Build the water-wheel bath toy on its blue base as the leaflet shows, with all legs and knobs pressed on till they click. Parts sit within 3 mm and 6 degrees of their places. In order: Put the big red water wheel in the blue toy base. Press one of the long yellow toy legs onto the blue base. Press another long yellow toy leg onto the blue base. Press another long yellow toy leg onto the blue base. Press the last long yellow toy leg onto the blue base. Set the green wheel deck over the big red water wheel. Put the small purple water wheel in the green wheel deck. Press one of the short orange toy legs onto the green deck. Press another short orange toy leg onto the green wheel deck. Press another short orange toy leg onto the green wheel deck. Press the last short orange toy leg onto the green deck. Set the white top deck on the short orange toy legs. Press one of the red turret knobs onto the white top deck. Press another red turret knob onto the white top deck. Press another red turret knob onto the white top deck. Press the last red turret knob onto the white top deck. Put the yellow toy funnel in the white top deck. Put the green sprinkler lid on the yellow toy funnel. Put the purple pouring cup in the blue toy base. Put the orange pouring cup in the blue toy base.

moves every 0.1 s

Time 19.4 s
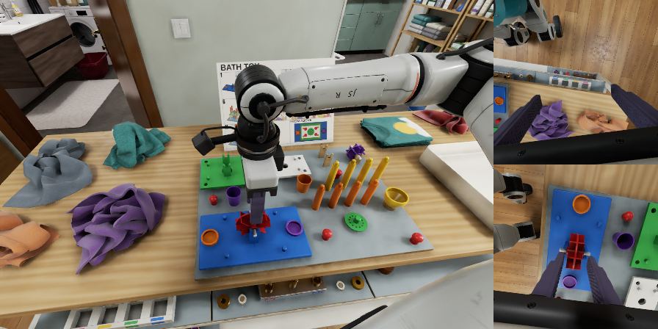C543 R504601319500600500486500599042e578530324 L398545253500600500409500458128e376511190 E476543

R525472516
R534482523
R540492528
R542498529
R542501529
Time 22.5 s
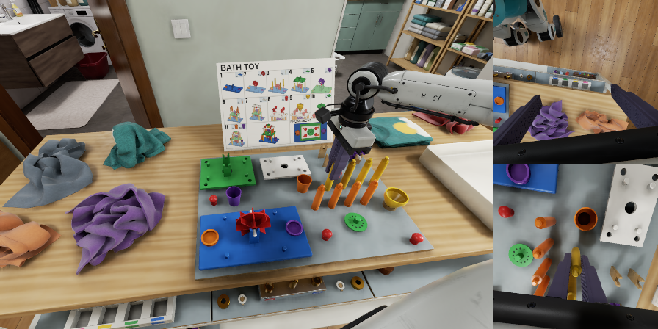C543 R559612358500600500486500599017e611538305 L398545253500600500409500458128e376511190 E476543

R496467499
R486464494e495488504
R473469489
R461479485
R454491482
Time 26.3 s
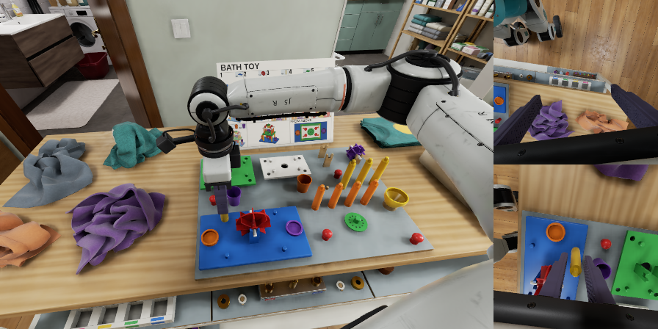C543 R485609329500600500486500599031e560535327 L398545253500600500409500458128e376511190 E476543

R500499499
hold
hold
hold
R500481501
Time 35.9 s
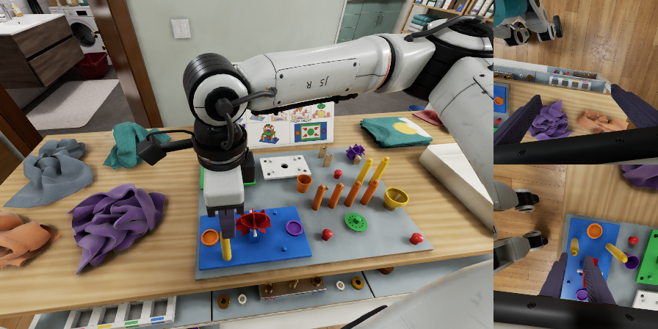C543 R491594306499600500486500599030e565524325 L398545253500600500409500458128e376511190 E476543

R537482522
R543494525
R545502526
R545505525
R544505525
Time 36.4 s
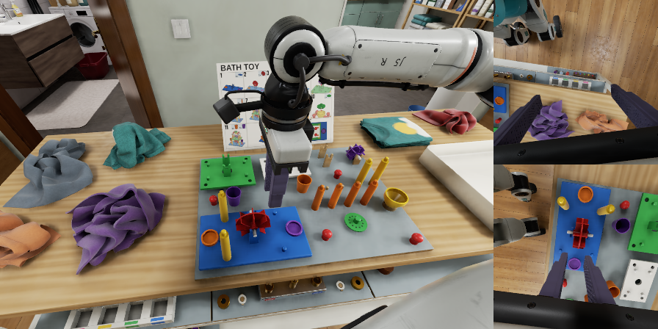C543 R515588320499600500486500599030e590527319 L398545253500600500409500458128e375511190 E476543

R545504526
R545505526501501499500
R544505525
R544505525e525505479
R544504526e523504479
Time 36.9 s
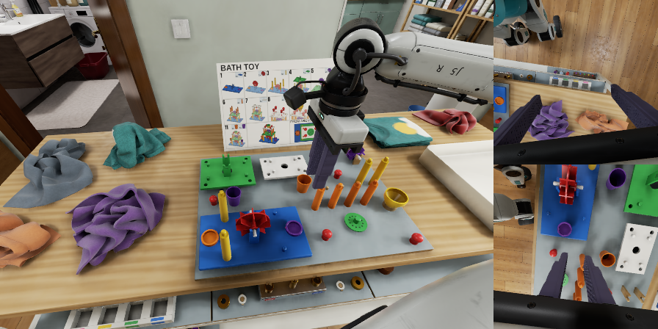C543 R540591334499600500487500599030e609532307 L398545253500600500409500458128e375511190 E476543

R544504527e519505481
R545505526500500499500
R544505526500500499504
R544505527
R543505527
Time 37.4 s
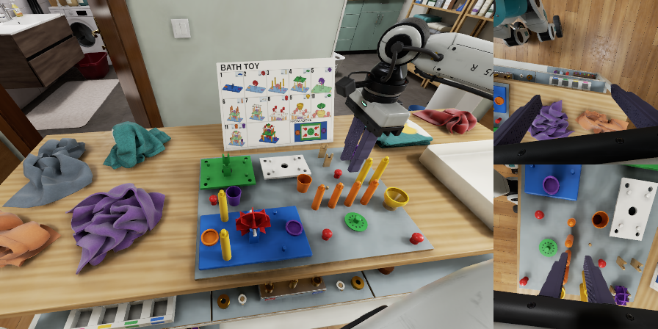C543 R564593350499600500487500599030e618534298 L398544253500600500409500458128e376511190 E476543

R542505526
R539505525
R530508520
R520510513
R510507506
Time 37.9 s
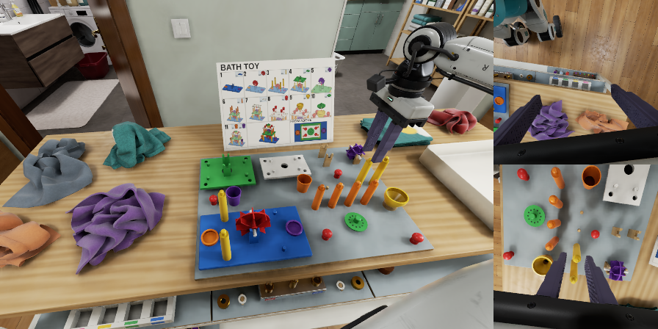C543 R583597361500600500487500599034e619536296 L398544253500600500409500458128e376511190 E476543

hold
hold
hold
R499517501
R499534501
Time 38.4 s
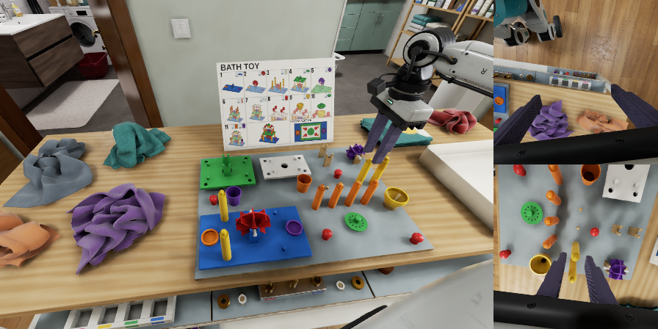C543 R583598362500600500487500599034e619536296 L398544253500600500409500458128e376511190 E476543

R499535500
R499527500
R500514500
R500504500
hold
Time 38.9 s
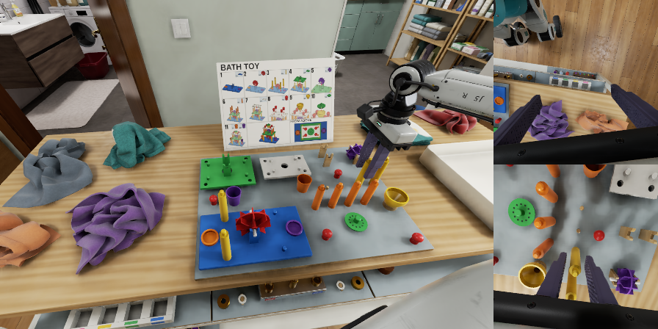C543 R583612362500600500487500599034e619538296 L398544253500600500409500458128e376511190 E476543

R500500500500499500466
hold
hold
hold
hold
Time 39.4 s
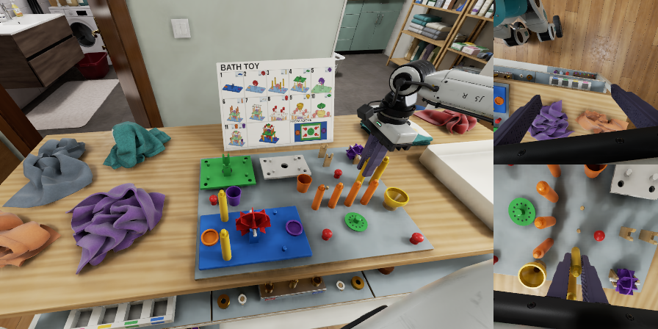C543 R583612362500600500486500599018e619538296 L398544253500600500409500458128e376511190 E476543

hold
hold
hold
R499486500
R497473500
R486472496
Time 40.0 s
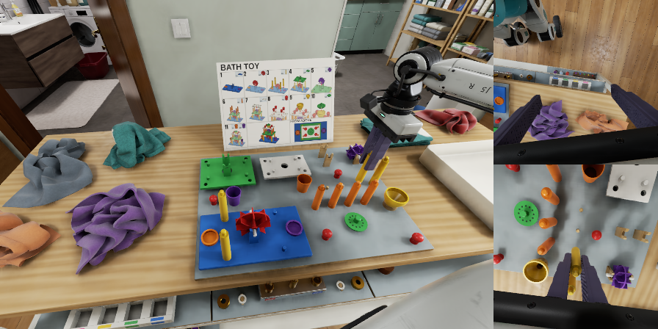C543 R582605362500600500486500599017e619537296 L398544253500600500409500458128e376511190 E476543

R473478493500500500500e494492505
R463484491
R457488490
R453492489
R453494489
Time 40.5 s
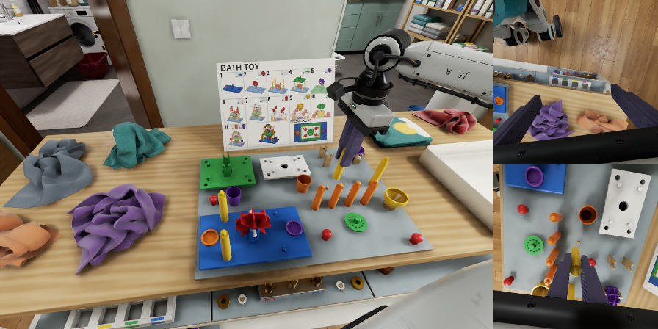C543 R559598356501600501486499599017e614535303 L398545253500600500409500458128e375511190 E476543

R454498488
R454500486
R455501482e482493515
R457501478500501501500e482494514
R459501475e482496513
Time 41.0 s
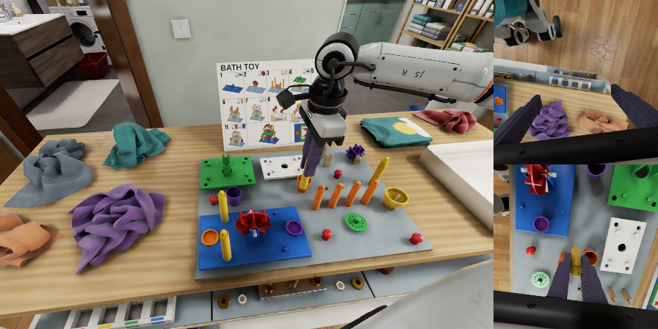C543 R537598347500600501487499599017e603532312 L398545253500600500409500458128e376511190 E476543

R461503473
R463505474
R466508477
R477513484
R489516492
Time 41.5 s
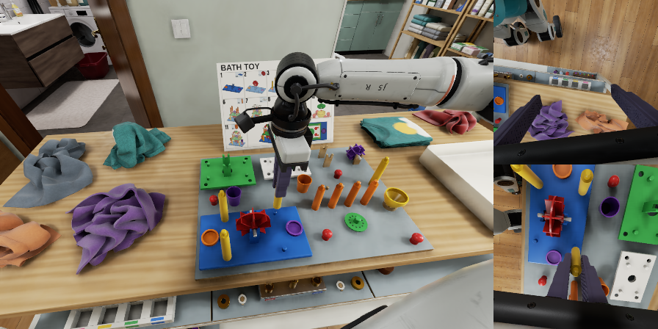C543 R519602334501600501487499599017e592532319 L398545253500600500409500458128e376511190 E476543

R497510497
R500503500
hold
R500500500
hold
R500502500
